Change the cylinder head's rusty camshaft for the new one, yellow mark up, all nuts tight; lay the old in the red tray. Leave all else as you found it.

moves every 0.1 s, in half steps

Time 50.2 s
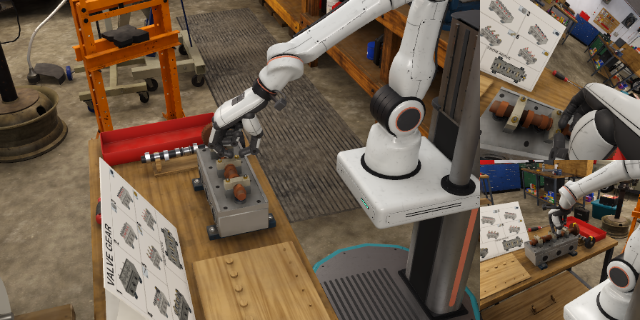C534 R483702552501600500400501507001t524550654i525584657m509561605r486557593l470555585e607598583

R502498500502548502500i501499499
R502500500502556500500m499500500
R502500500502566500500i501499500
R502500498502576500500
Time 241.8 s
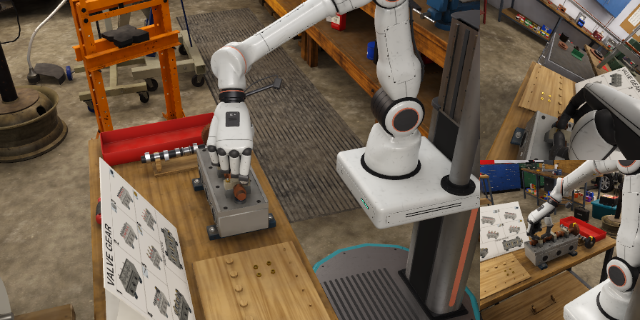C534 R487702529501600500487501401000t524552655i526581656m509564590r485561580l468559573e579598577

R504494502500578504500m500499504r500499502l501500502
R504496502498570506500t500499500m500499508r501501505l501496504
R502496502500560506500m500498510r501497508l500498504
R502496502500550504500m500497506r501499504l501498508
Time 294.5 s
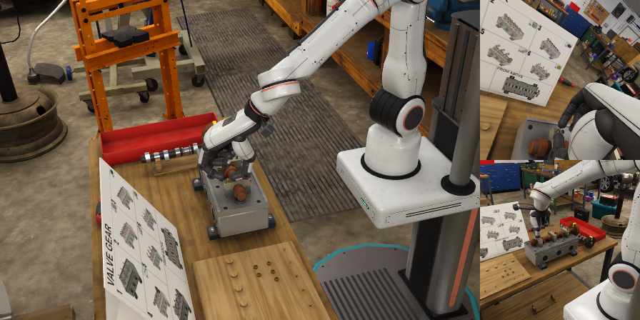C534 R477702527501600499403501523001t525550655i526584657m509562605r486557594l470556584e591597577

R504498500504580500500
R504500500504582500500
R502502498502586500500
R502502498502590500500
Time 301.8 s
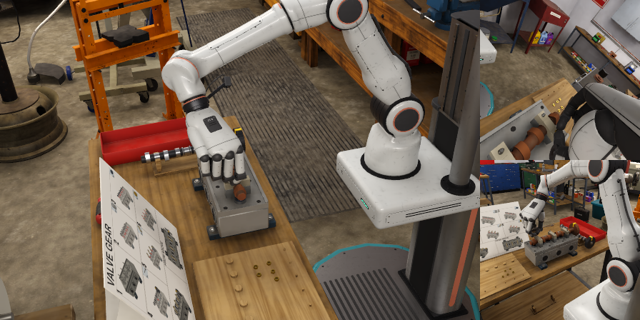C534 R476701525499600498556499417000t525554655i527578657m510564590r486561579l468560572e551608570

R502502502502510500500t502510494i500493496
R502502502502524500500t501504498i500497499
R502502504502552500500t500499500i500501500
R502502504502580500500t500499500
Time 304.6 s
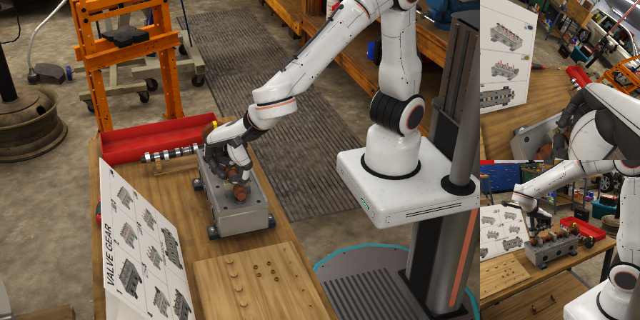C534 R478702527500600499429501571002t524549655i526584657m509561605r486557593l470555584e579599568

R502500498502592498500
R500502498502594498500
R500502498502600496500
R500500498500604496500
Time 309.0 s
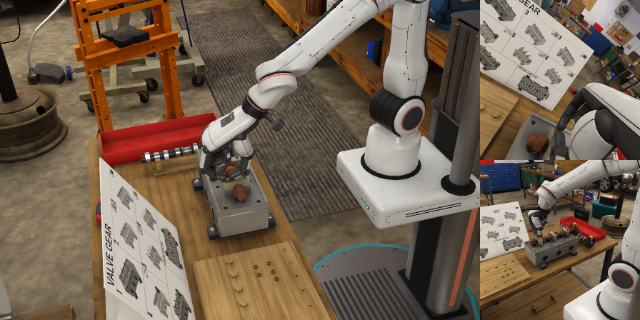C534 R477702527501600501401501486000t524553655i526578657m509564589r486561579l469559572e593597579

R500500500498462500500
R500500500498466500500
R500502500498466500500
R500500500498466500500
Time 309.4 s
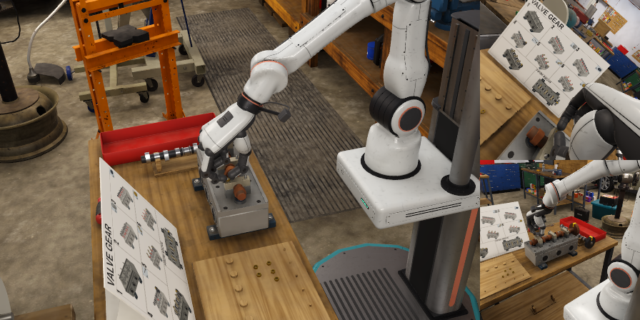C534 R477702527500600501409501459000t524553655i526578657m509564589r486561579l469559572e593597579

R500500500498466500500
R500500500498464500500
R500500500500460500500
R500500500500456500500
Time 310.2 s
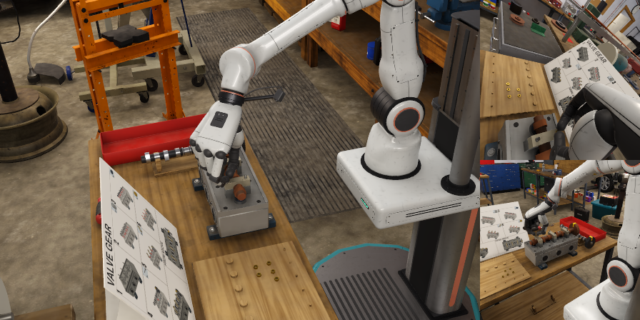C534 R476701526499600500458500409000t524553655i526578657m509564589r486561579l469559572e579598576

R500502500500420498500
R502502500500416498500
R502502500500412498500
R502502500502408496500
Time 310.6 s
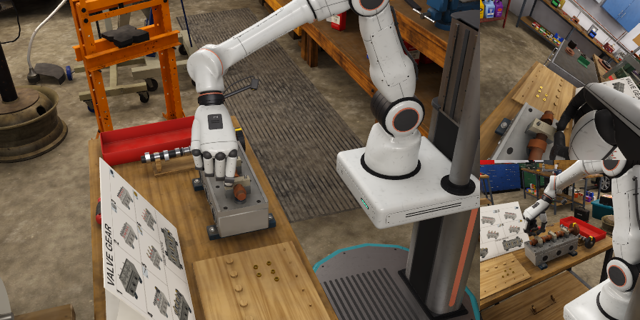C534 R476701525497600499520500402000t524553655i526578657m509564589r486561579l469559572e562603574

R502502500502418496500
R500502500502456496500t503513494i502490495
hold
hold
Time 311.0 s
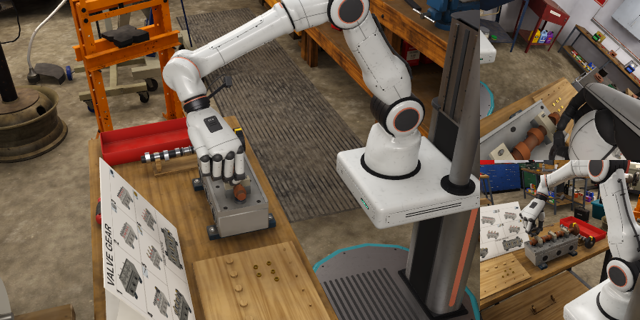C534 R476701525499600499555500417000t525553655i526578657m509564589r486561579l469559572e551608570

R502502504502508498500t502511494i502491495
R502502504502522500500t501505497i501496498
R502502504502552500500t500499500i499500500
R502502506502580500500t500499500i499501500
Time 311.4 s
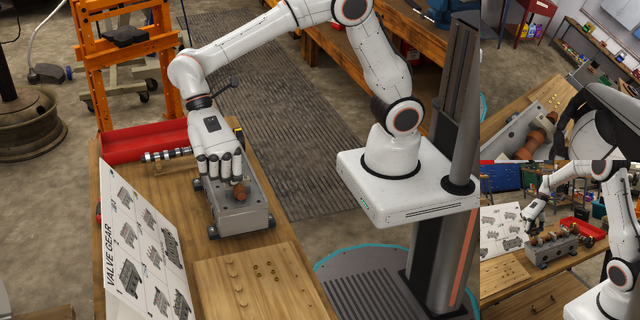C534 R476701525499600500538500407000t525553655i526577657m509564589r486561579l469559572e555605572

R502502508500592502500t500498500i499502500
R502500508500594502500t501497500i500503500
R504498506500588504500t501496500i500505500
R504496504500580504500
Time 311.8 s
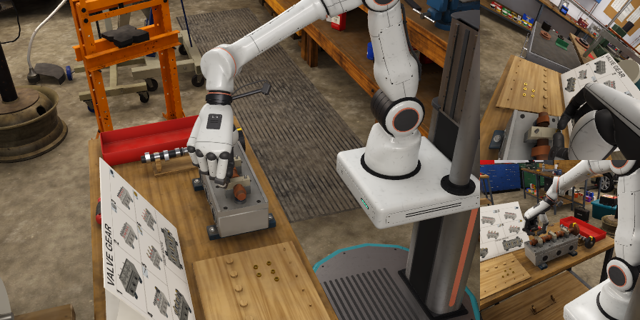C534 R476702526501600500472501404001t525550655i526581657m509564589r486561579l469559572e574599575

R504496504500570504500t499499500i499503500m500499503r500499502l500499502
R502496502500560504500m500499508r500498506l501497504
R502498502502554504500t499501500m500499508r500495507l501497508
R504498502502548504500m500500509r500498508l501499505
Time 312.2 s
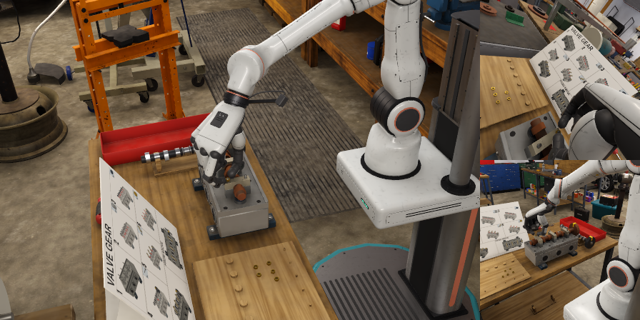C534 R476702526501600500430501428003t525549655i525584657m509562595r486559585l469556577e586597577

R504498502502542504500m500500503l501500503
R502496502502540504500m500500503r500500506l501500502
R502496502502538502500m500500503r500500503l500500502
R502498502502536502500r500500503l500500502
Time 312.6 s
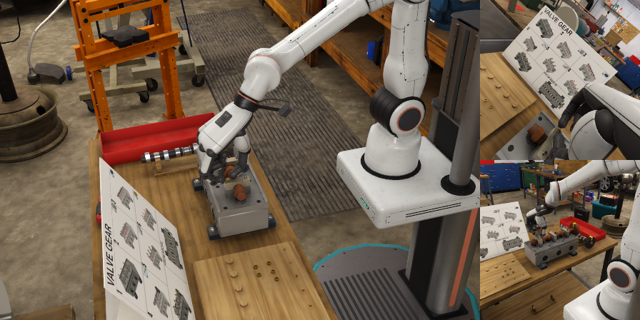C534 R477702527501600500412501453002t525549655i525584657m509562600r486557592l469556581e592597579

R500498502502534502500m499500503r500500502l500500502
R500498500502534502500m499500503l501500502
R500496500502536502500l501500502
R500496502502540502500m500500503
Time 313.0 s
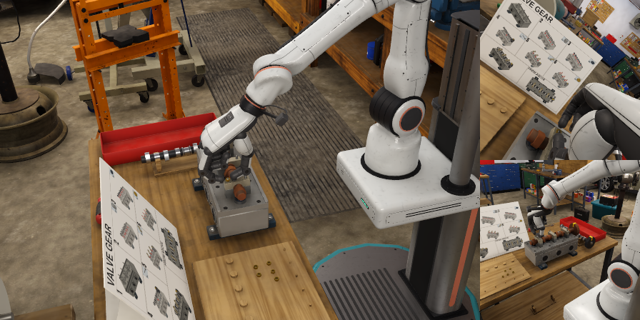C534 R477702527501600500402501478002t525549655i525584657m509562604r486557594l470556583e593597579

R500496502502542502500m500500502l500499501
R502498500502548500500
R502498500502558500500
R502498500502570502500
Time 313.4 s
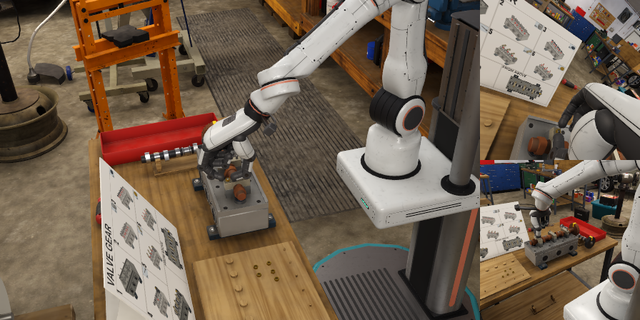C534 R477702527502600499401502516002t525549655i525585657m509561605r486557594l469555584e591597577

R502498498502578502500
R502498498504582500500i501499500
R502500498504586500500
R502500496502588500500
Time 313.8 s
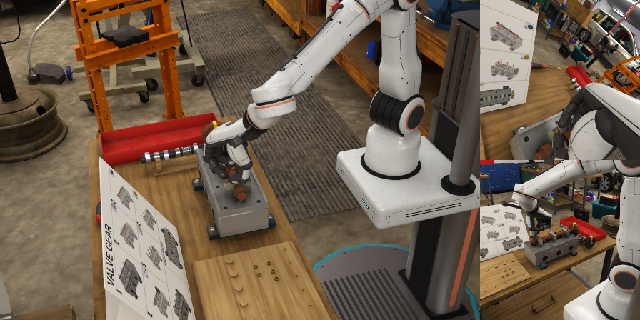C534 R478702527501600499429501571002t525549655i526584657m509562605r486557594l469555584e579599568

R500500498502592498500i500499500
R500500498502596498500i499500500
R498500498502598498500
R498500498502602498500
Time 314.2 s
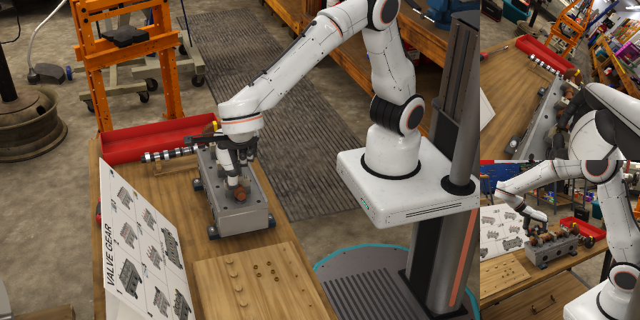C534 R479702526500600499494501600002t525549655i525584657m509562605r486557594l469555584e563606555

R498500500502604498500
R498500500502606498500
R496498502500608500500
R496498504500608500500
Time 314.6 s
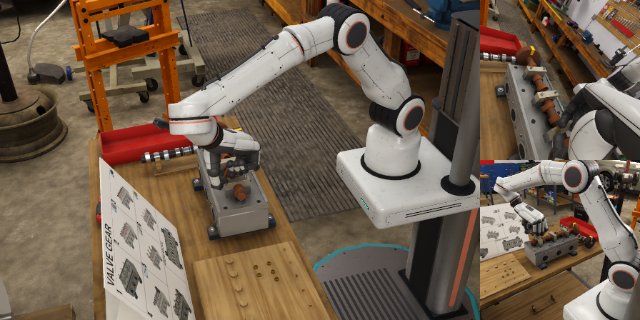C534 R478702525500600499567501574002t525549655i525584657m509562605r486557594l469555584e546616550

R498498504498604500500
R498498502498598500500
R498498504498594500500
R498500506498594500500
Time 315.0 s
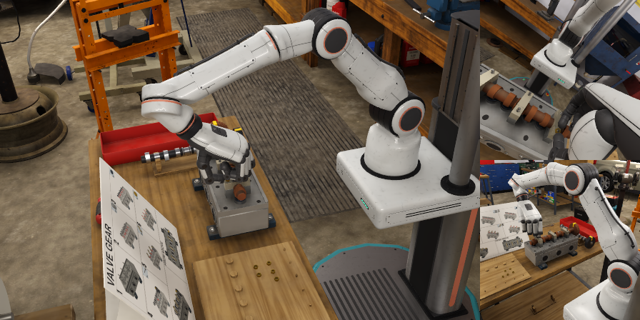C534 R477702524500600500600500508002t525549655i525584657m509562605r486557594l469555584e538619556

R500496506498574500500
R500496504498538500500
R502496502498510502500i501500500
hold
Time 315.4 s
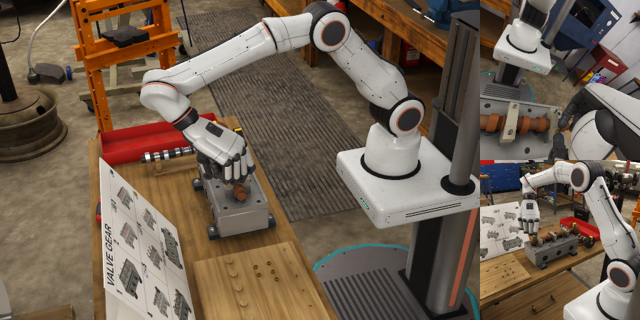C534 R477702525500600500596500473002t525549655i526584657m509562605r486557594l469555584e539617561

hold
R500498504498498500500t500505500i500495500
R500498502498494500500
R502500502500488500500t500505500i500495500
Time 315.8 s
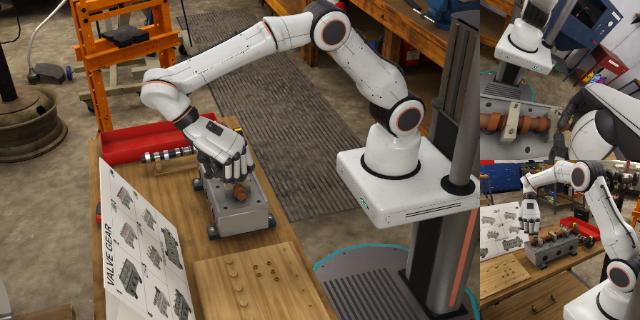C534 R477702525500600498597500475000t525553655i526581657m509562606r486557594l469555584e539617561

R504500502500480500500t500504500i500494500
R502498502500468500500t500501499i500498499
R504498500502454500500t500503497i500496497m500500497r500500498l501501498
R504500500502434502500t501505497i501494497m500500496r500500496l501501497
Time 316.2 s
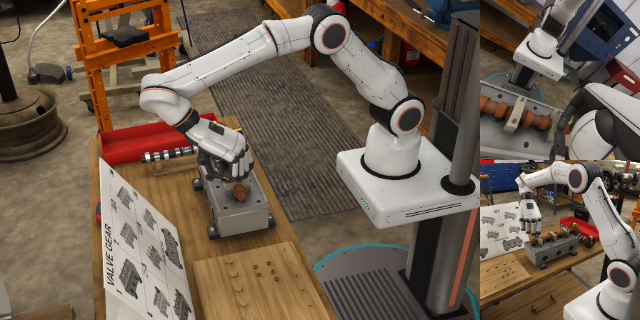C534 R477702525500600498600500499000t524554655i526579657m509562605r486557593l469555584e539619558

R504500502502418500500i501495498m500500496r500500496l501501497
R504500502502406500500m500500496r500501496l500501497
R502500502502400500500t501507497i501495497m500500496r500501497l500501497
R502500502504396500500i501494497m500500496r500501497l500501497
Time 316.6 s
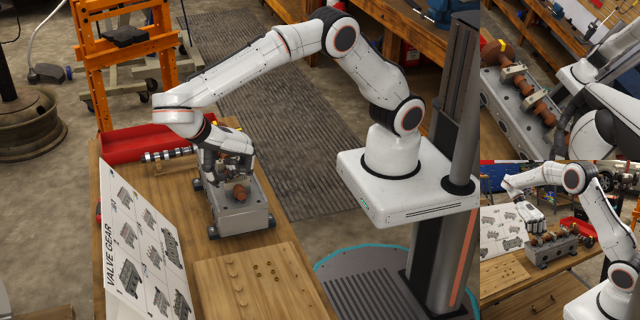C534 R478702525500600497578502562000t525554655i526578657m509562599r486558588l470557580e544617551

R502502502504396500500t501508497i501493497m500500496r500501497l500500497
R502502504502398500500
R502502504502398502500t501508496i501491496m500501497r499501497l500500498
R502502504502398502500
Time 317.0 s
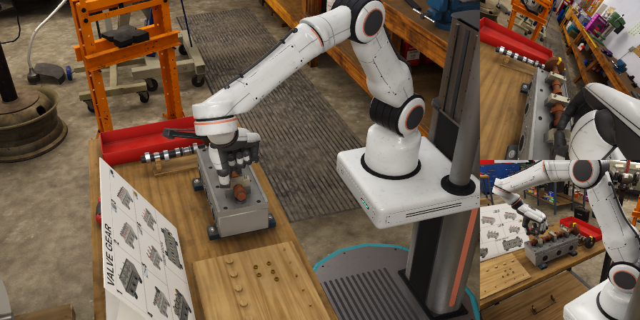C534 R478702526501600498521501598000t524554655i526579657m509562596r486559586l469557577e558608553

R502500502502402500500t502510496i502490496m500501497r499501497l501501498
R502500502500404500500
R500500502500410502500t501511495i502489495m500500497r500501497l500501498
R500500502500412502500
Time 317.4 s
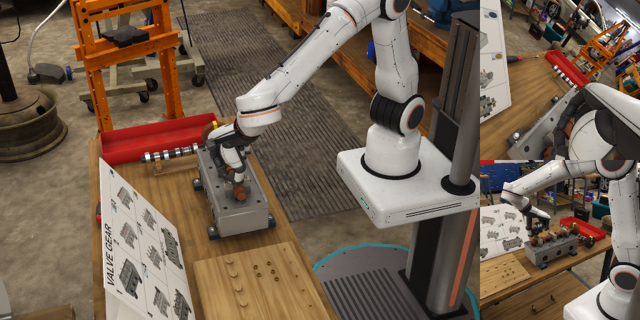C534 R478702527502600500443501582000t524554655i526578657m509563592r485559582l469558575e574600563

R500500502500412502500t502512494i502489494m500501498r500501497l500501498
R498500502498416502500
R498500502498420502500
R498500502498426502500
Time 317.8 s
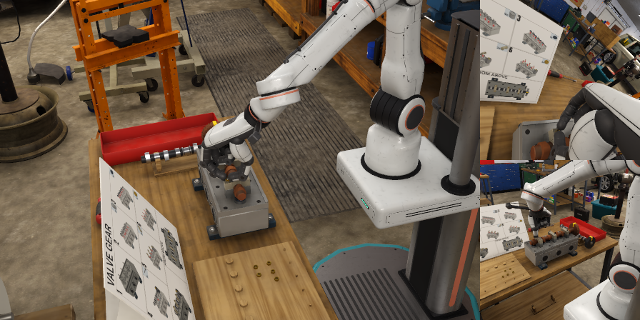C534 R477702527502600501405501531000t524554655i527578657m509564590r486560580l469559573e587597575

R498500502498434502500
R498500502498442502500
R498500500498450502500m500500499r500501499
R500500500498458502500
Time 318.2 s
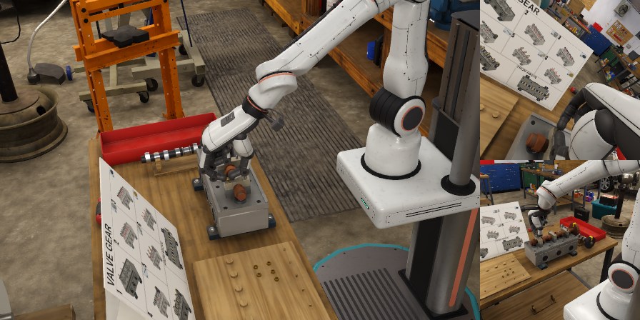C534 R477701527501600501401501486000t524554655i527578657m509564590r486560580l469559573e593597579

R500500500498462500500
R500500500498466500500
R500502500498466500500
R500502500498466500500
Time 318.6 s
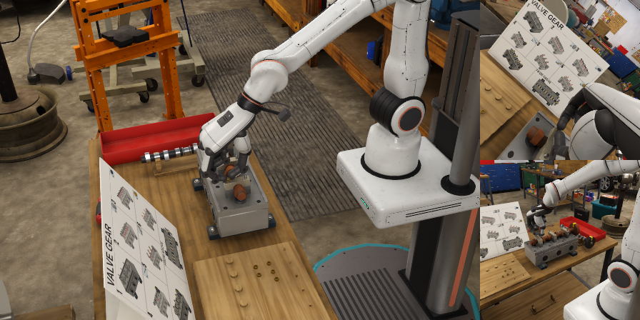C534 R477701527500600501409501459000t524554655i527578657m509564589r486561580l469559572e593597579

R500500500498466500500
R500500500500464500500
R500500500500460500500
R500500500498456500500
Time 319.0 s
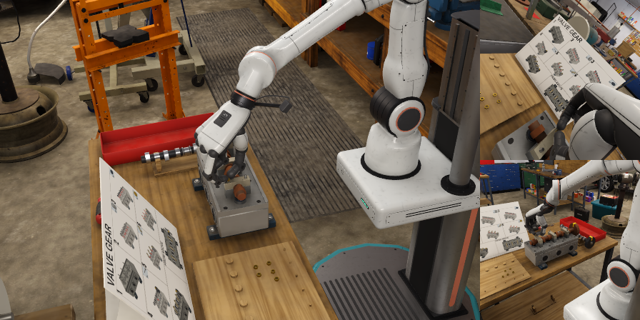C534 R476701527500600501421501438000t524554655i527578657m509564589r486561580l469559572e590597578

R500500500498450500500
R500500500498444500500
R500502500500436498500
R500502500500426498500
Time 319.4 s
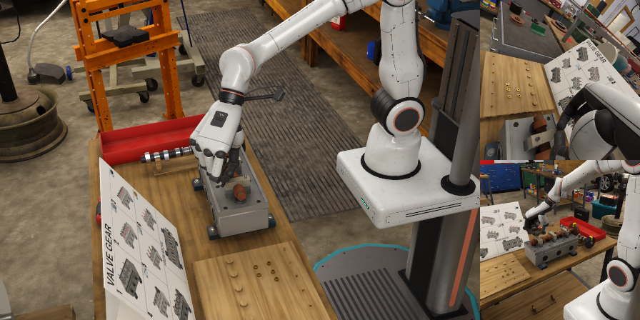C534 R476701526499600501458500409000t524554655i527578657m509564589r486561580l469559572e580598576

R500502500500420498500
R502502500500414498500
R502502500500412498500
R502502500500410496500
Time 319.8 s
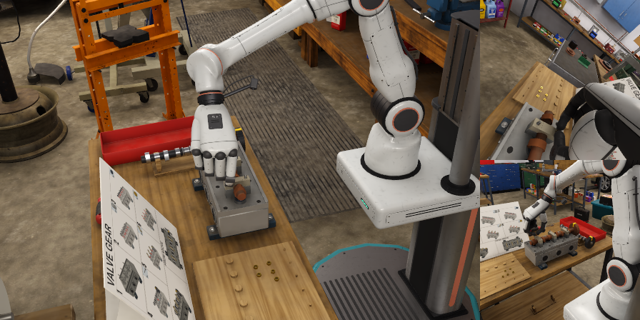C534 R476701526497600499521500402000t524554655i527578657m509564589r486561580l469559572e562603574

R502502500502420496500
R502502500502456496500
R502502502502488496500
R502502502
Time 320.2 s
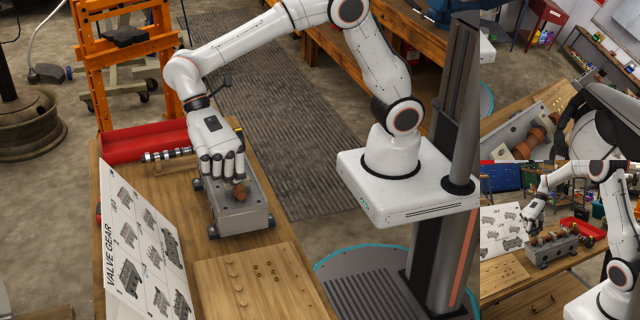C534 R476701525499600498555499417000t524554655i527578657m509564589r486561580l469559572e551608571

hold
R502502502502502500500t502508496i501493497
R502502502502510500500t500502499i500498499
R502502504502528500500t500499500i500501500
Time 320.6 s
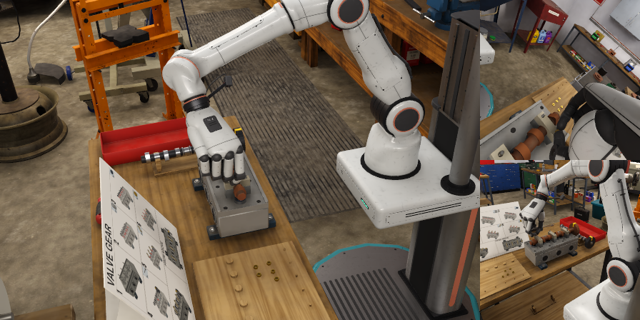C534 R476701525499600499553500415000t525554655i527578657m509564589r486561580l469559572e551607571

R502502504500558500500t500498500i500502500
R500500506500584502500t500497500i500503500
R502500506500592502500t500497500i499503500
R504498506500592502500t500496500i499504500
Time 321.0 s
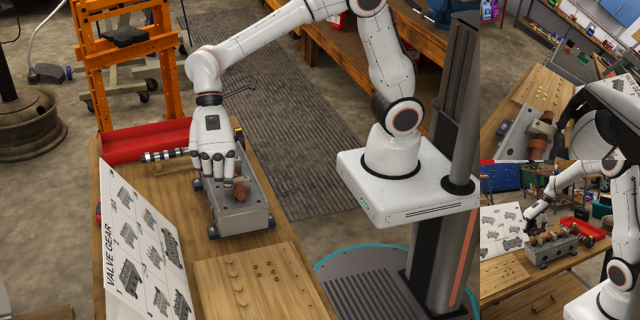C534 R476702526501600500501500400000t524551655i526581657m509564589r486561580l469559572e565601574

R504496506500586504500t500498500m500499503r500499502l500499502
R504494504500578506500m500498507r500498506l501497504
R502496502500568504500m500499508r500498505l501498504
R502496502502558504500m500500509r500498509l501498508
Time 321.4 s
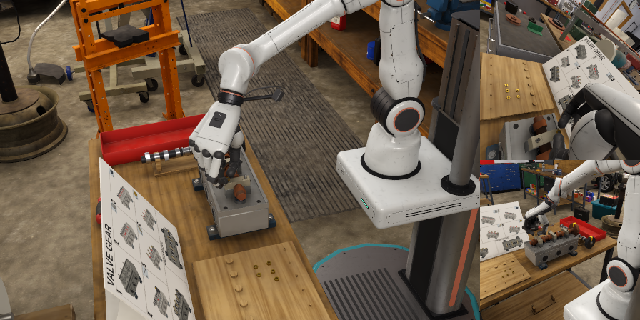C534 R476702526501600500445500417003t524549655i526584657m509562596r486559584l469557576e582597577

R502498504502552504500m500500504
R504496502502546504500m500500503r500499507l501499505
R504496502502542504500m500500503r500500503l501500502
R502496502502540504500r500500503l501500502
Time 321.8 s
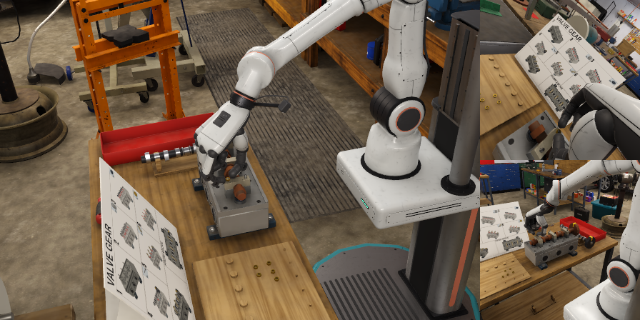C534 R477702527501600500419501442003t524549655i526584657m509562601r486557592l470556583e590597578

R502498502500536502500t500501499m500500503
R500498500500534502500m500500503
R500498502502534502500l500500501
R500496502502536502500
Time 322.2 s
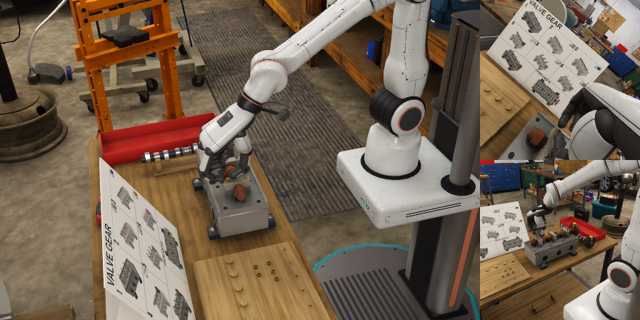C534 R477702527501600500406501466002t524550654i526584657m509562605r486558594l470556584e593597579

R502496502502538502500
R502498500502540502500
R500498500502544500500
R500496500502548500500
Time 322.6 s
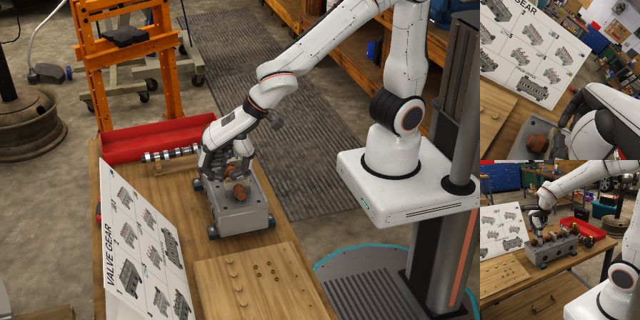C534 R477702527501600499400501497002t524550654i526584657m509562605r486558594l470556585e593597579

R502498500502560500500
R504500500502572502500
R504500500504580502500
R504500498504584500500
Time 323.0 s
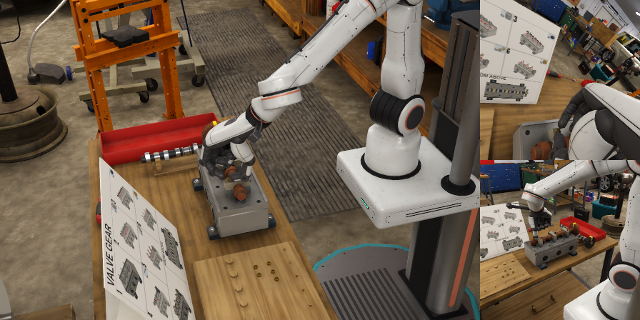C534 R478702527500600499408501540002t524550654i526584657m509562605r486558594l470556585e586597573

R502500496502586498500
R502500496502588498500
R502500498502592498500
R502502498502596498500
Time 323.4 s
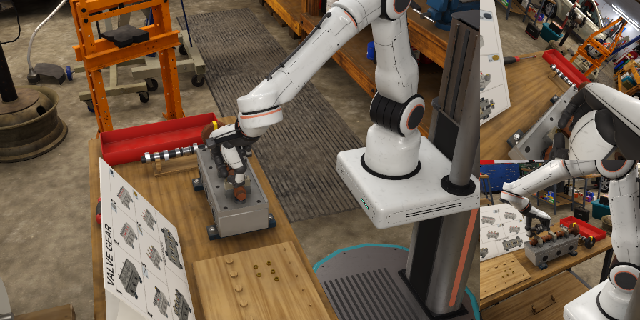C534 R478702526500600499461501592002t524550654i526584657m509562605r486558594l470556585e571602560

R500502498502600498500
R498500498500602498500
R498500500500606498500
R498500502500606496500
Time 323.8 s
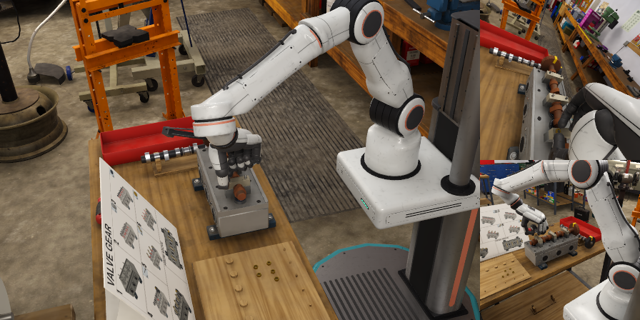C534 R478702525499600499537501593002t524550654i526584657m509562605r486558594l470556585e553611551

R498500502498608498500
R498500502498606498500
R500498502498602498500
R498498502498598500500
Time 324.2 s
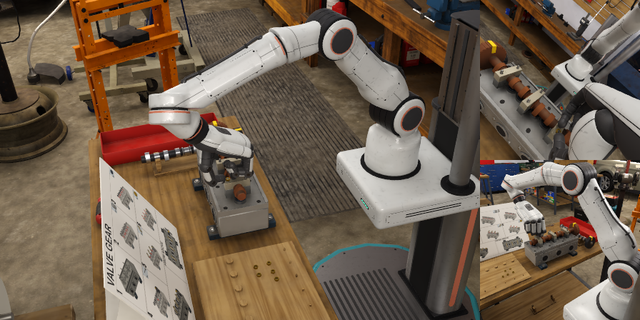C534 R478702525500600500592500539002t524550654i526584657m509562605r486558594l470556585e540619553

R498498502498594500500
R500498504496592500500
R500496504496568500500
R500494504496530502500
